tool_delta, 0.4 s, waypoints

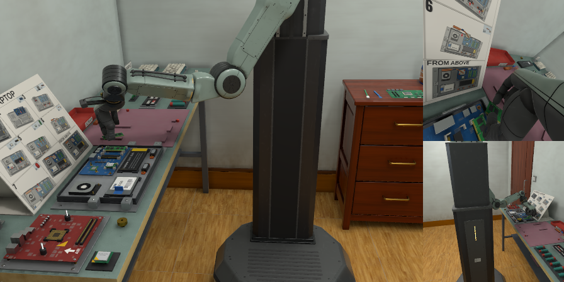R -367 565 1296, 0 100 2, -46 -2 89, 10, tips 22 35 129, 23 76 131, 8 53 78, -13 50 69. Base. Camera 618, -1 41 91, 100 4 0

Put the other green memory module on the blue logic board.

R517450506500497547490t500503499i501496498m500500501r500500500 B500500500
